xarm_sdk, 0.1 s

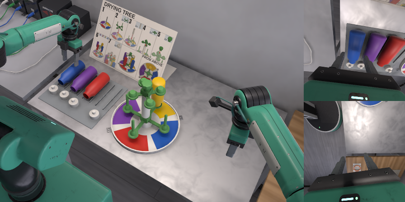R 512 -331 331, -1 -1 -100, 99 17 -1, 60. L 667 504 101, -23 -4 -97, -1 -100 5, 61. Base. Camera -48 -359 1141, 54 31 -78, 54 -84 4
right.set_servo_cartesian([512.4, -330.8, 331.4, -179.5, 0.6, 99.6])
right.set_gripper_position(466)
left.set_servo_cartesian([667.4, 504.2, 100.6, 177.3, 13.5, -1.3])
left.set_gripper_position(471)
base.move(0.0, 0.0, 0.0)

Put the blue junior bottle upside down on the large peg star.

right.set_servo_cartesian([512.2, -331.0, 331.4, -179.5, 0.6, 99.6])
left.set_servo_cartesian([666.7, 504.8, 94.3, 178.8, 14.3, 0.5])
base.move(0.0, 0.1, 0.0)
